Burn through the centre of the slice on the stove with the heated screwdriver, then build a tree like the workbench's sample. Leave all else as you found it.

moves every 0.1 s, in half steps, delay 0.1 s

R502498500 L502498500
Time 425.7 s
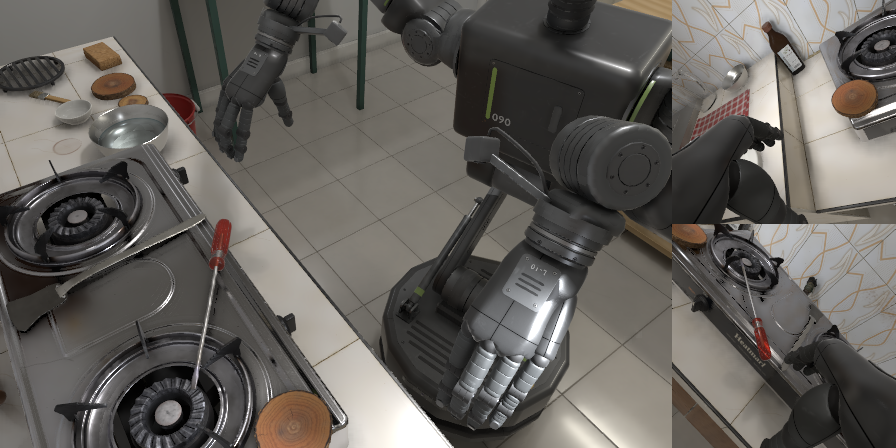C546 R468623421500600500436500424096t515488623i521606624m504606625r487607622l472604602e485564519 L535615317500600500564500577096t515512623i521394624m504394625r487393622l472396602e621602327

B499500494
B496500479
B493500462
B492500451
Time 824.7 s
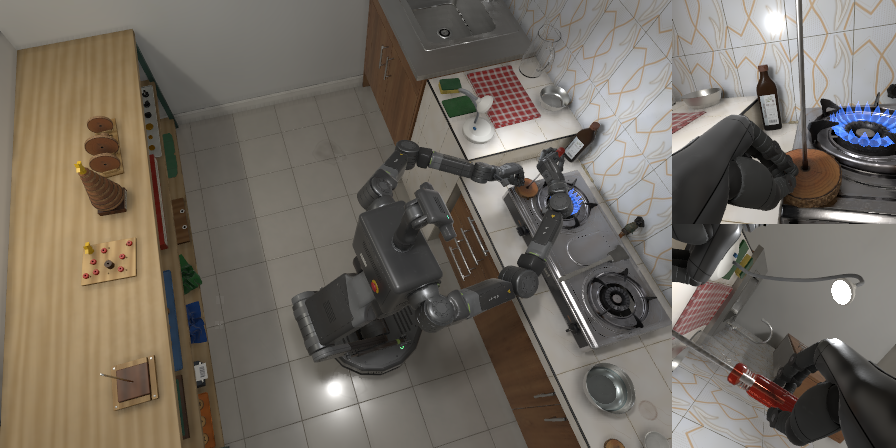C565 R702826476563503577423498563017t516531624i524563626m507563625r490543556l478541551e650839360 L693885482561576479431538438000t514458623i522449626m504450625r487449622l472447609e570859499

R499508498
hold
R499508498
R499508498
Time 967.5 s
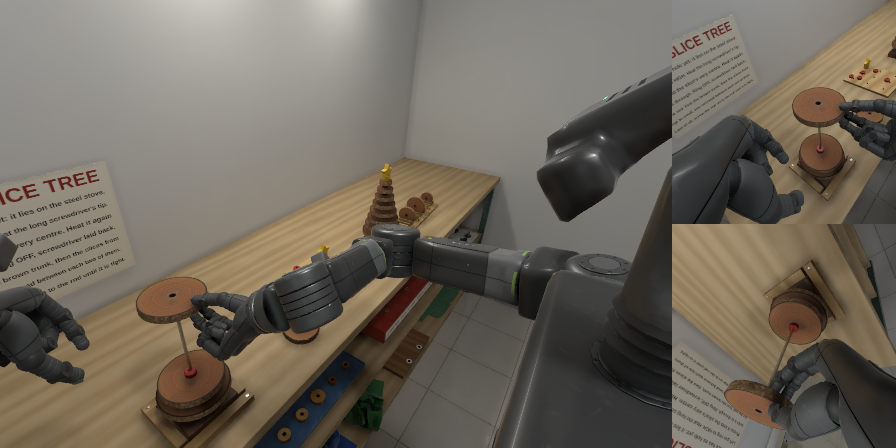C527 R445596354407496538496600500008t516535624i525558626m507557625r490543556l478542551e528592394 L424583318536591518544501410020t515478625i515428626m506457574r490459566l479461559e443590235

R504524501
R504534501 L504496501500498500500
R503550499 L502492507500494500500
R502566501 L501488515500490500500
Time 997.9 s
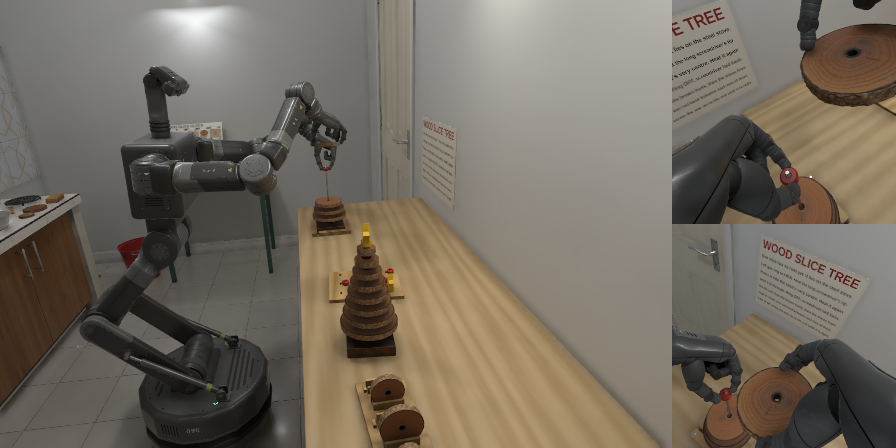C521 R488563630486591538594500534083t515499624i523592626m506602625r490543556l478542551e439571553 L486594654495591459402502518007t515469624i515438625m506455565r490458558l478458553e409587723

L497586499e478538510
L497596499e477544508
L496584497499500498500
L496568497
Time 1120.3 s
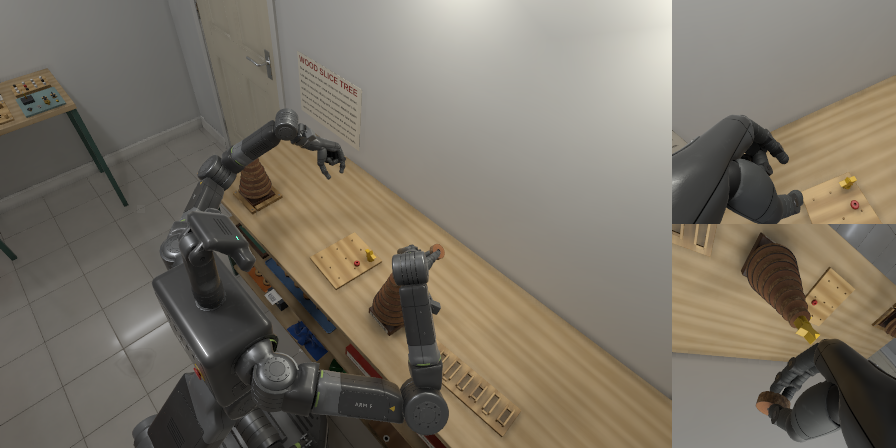C549 R558721413571523567452585522008t515534624i524557626m506558625r489543556l478541551e547739324 L496725494524591467419500442019t515477624i515429625m506457574r490460566l478461559e400728495

R454496569490482467500i498490496
R452494569490482467500
R452496569490484465500
R454496567492484467500
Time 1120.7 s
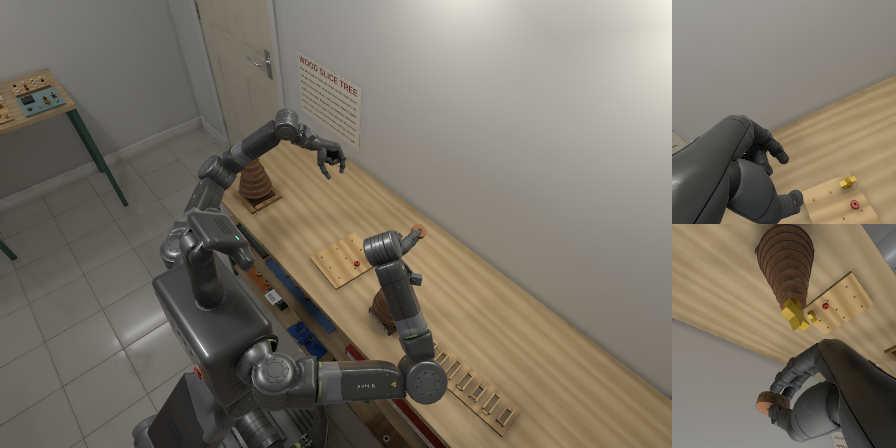C549 R550720427567513573470595511008t515534624i524556625m506558625r489543556l478541551e547736335 L496725494524591467419500442019t515477624i515429625m506457574r490460566l478461559e400728495

R456496565492482467500
R458496562492484469500
R461496554491486473500
R469496543493488477500
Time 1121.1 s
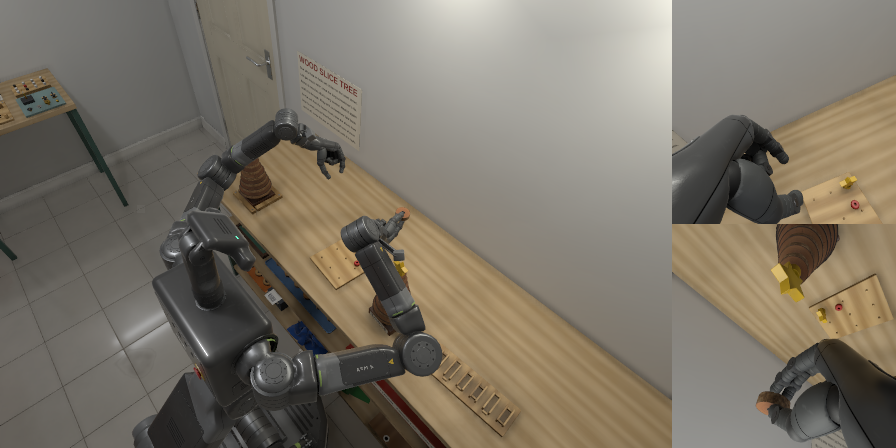C549 R541720442560503580492600503008t515534624i524556625m506558625r489543556l478541551e545732347 L496725494524591467419500442019t515477624i515429625m506457574r490460566l478461559e400728495

R483496522
R495496505500498496500
R500498496
hold
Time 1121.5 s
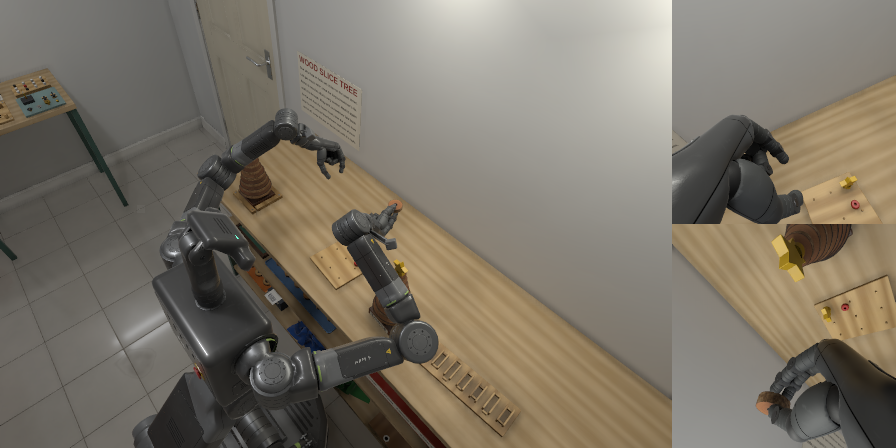C549 R537719446556500583500600500008t515534624i524556625m506558625r489543556l478541551e544730353 L495725495524591467419500442019t515477624i515429625m506457574r490460566l478461559e400728495

hold
hold
R500498496
R501498494
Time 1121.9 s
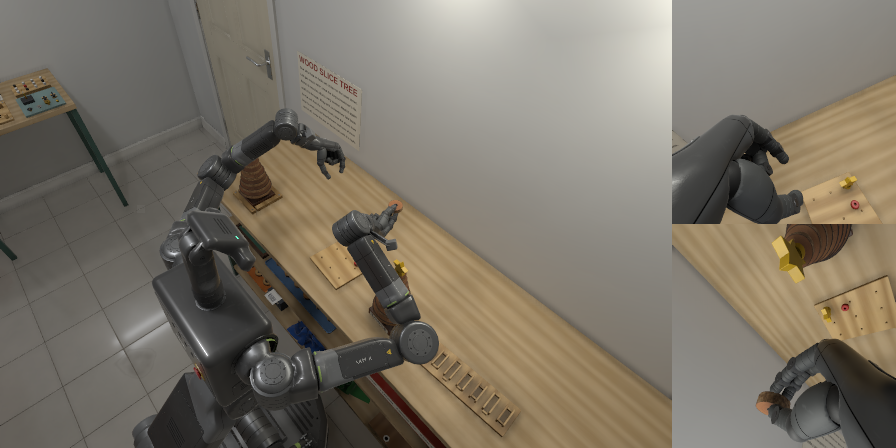C549 R538719446556500583500600500008t515534624i524556625m506558625r489543556l478541551e544730353 L495725495524591467419500442019t515477624i515429625m506457574r490460566l478461559e400728495

R501498494
hold
hold
hold
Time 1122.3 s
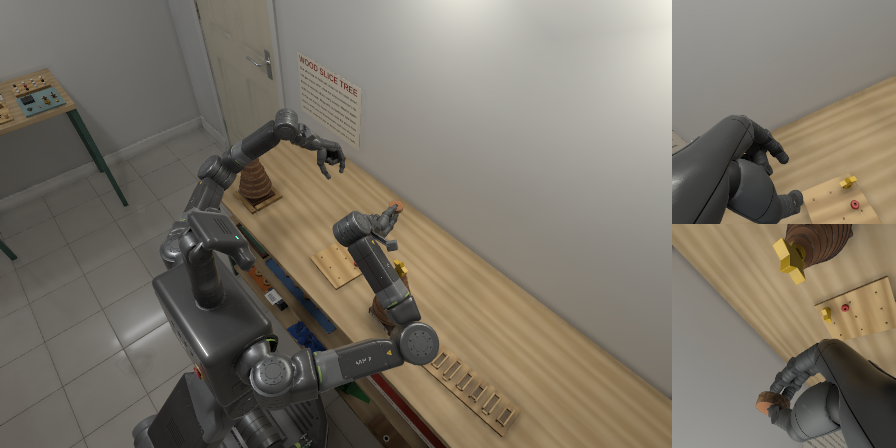C549 R538720446556500583500600500008t515534624i524556625m506558625r489543556l478541551e544731352 L495725494524591467419500442019t515477624i515429625m506457574r490460566l478461559e400728495

B496500500
B485501500
B470503500
B456505499
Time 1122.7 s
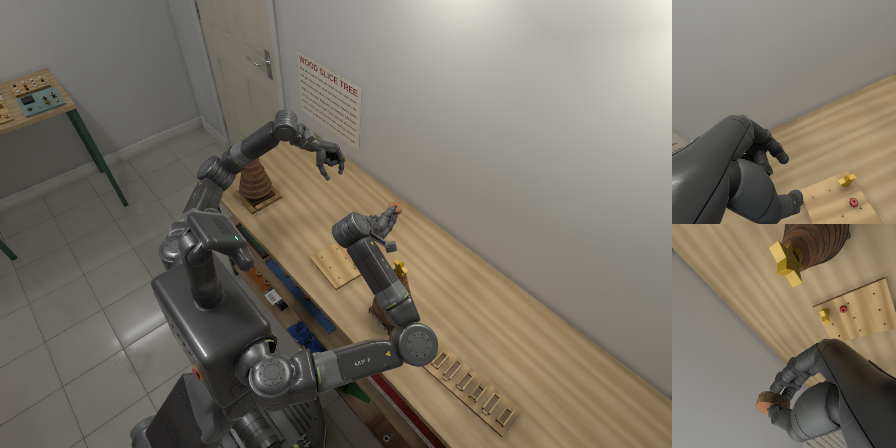C549 R536721445556501583499600500008t515534624i524556625m506558625r489543556l478541551e542730351 L494726493524591467419500442019t515477624i515429625m506457574r490460566l478461559e398728493

R485490488500500498500 B446505499
B442506499
B446505500
B454505500
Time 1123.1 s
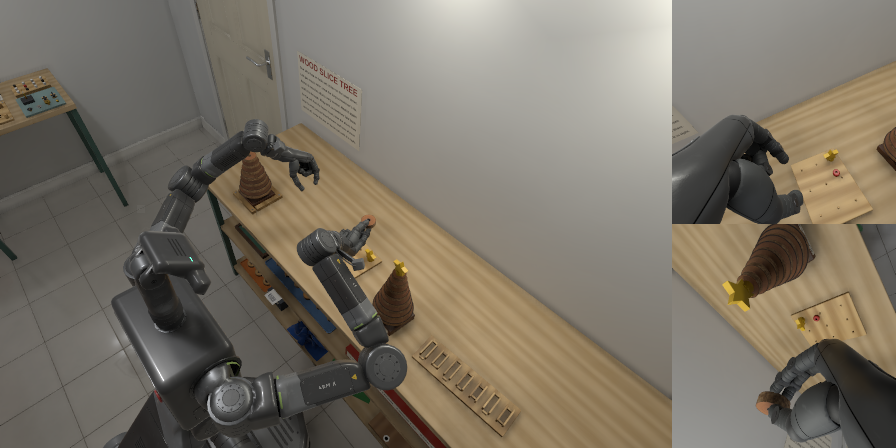C549 R515719429556499583501600500008t515534624i524556625m506558625r489543556l478541551e525730339 L473724478525591467419501442019t515477624i515429625m506457574r490460566l478461559e381728481

B467503500
B483502500
hold
hold
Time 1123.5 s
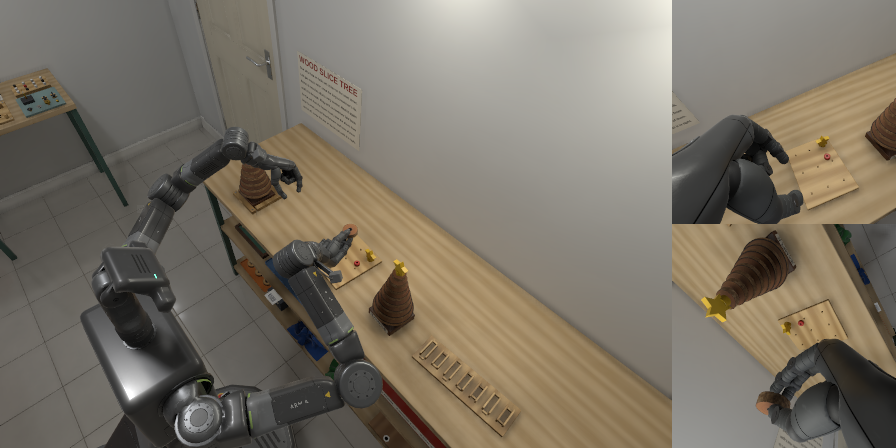C549 R505719423557500582500600500008t515534624i524556625m506558625r489543556l478541551e512731330 L463725472524591467419501442019t515477624i515429625m506457574r490460566l478461559e369728473

hold
Rt503514496i498489496m500495498
hold
hold
